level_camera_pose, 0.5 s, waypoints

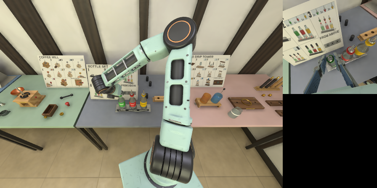R -154 541 503, 8 82 57, 99 1 -15, 29. Base. Camera 729, 0 74 67, 100 0 0
R461635376508582557599501485029 B500500500

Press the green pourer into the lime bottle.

R461636376508582557599500485048
